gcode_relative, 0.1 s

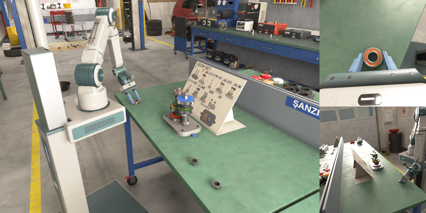R 405 125 17, 13 -55 -82, -97 -23 0, 51. Base. Camera -401 -1052 644, 59 68 -43, 75 -66 -2

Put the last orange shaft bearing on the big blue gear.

G91 G1 X0.5 Y-0.7 Z9.7 A0.0 B0.0 C0.0 S40.3
